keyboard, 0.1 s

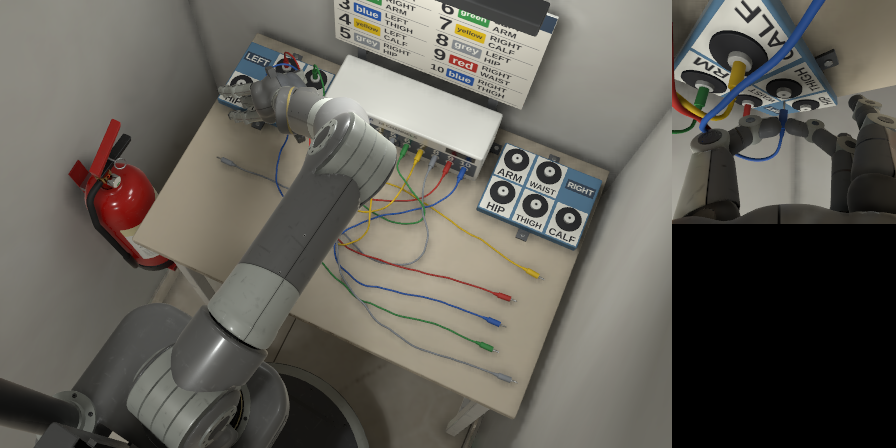R -191 1395 864, -31 71 63, -90 1 -45, 4, tips 0 -16 159, 30 93 177, 0 11 161, -30 94 177. Base. Camera 1470, -3 93 36, 100 3 0

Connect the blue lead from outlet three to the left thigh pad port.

> f3 i1 x4
